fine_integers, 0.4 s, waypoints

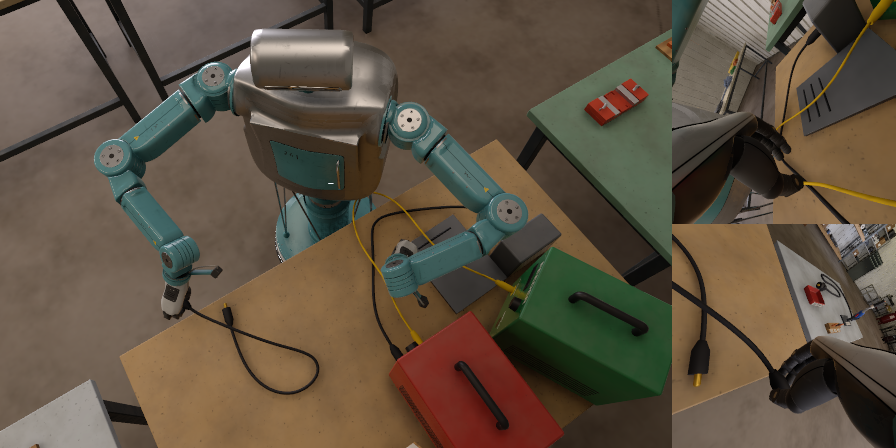R 559 -225 86, -21 -12 -97, 96 -20 -19, 18, tips 15 37 124, 21 70 125, 4 69 125. L 333 286 125, -2 -26 -97, 98 -21 4, 34, tips 15 -22 125, 21 -71 125, 4 -72 125. Base. Camera 789 265 1334, -40 -12 -91, -26 97 -1
55877,-22533,8592,-23757,-19538,3786,1800,1511,3663,12412,2074,7031,12528,399,6895,12454,33275,28552,12501,22923,18397,-2629,3413,1472,-2230,12460,2082,-7130,12506,379,-7156,12537,0,0,0

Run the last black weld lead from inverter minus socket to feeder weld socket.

55813,-22416,8560,-23783,-19512,3772,338,1706,5538,11715,2041,5900,12270,431,6326,12328,33277,28548,12498,22927,18398,-2632,3418,1490,-2223,12458,2079,-7137,12503,382,-7163,12534,-1,4,-1
